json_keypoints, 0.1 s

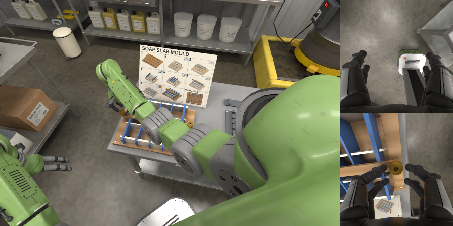R 637 -110 91, 0 0 -100, 78 63 0, 40, tips 18 -28 147, 18 28 147, -18 26 146, -18 -26 146. L 477 269 128, 0 0 -100, 0 -100 0, 126, tips 18 74 147, 18 -74 147, -18 -74 147, -18 74 147. Base. Head -33 55. Camera 95 -39 769, 48 -31 -82, -55 -84 0
{"right": {"points": [637.4, -110.1, 211.2, 613.8, -128.9, 91.3, 660.2, -91.4, 91.1], "thumb": [18.2, -28.0, 147.2], "index": [18.4, 27.6, 146.7], "middle": [-18.4, 26.3, 146.3], "ring": [-18.4, -26.3, 146.4]}, "left": {"points": [477.6, 268.5, 247.8, 477.4, 195.5, 127.8, 477.3, 341.6, 127.8], "thumb": [18.4, 74.0, 146.6], "index": [18.4, -74.1, 146.5], "middle": [-18.4, -74.1, 146.5], "ring": [-18.4, 74.1, 146.5]}, "base": [0.0, 0.0, 0.000], "head": [-0.579, 0.964]}

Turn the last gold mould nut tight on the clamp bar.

{"right": {"points": [641.7, -103.3, 211.1, 629.7, -130.6, 91.2, 653.7, -76.8, 91.0], "thumb": [18.2, -27.0, 146.2], "index": [18.4, 28.0, 146.8], "middle": [-18.4, 26.9, 146.4], "ring": [-18.4, -27.2, 146.3]}, "left": {"points": [477.5, 268.6, 247.7, 477.3, 195.6, 127.7, 477.3, 341.7, 127.7]}, "base": [0.1, 0.1, 0.000]}
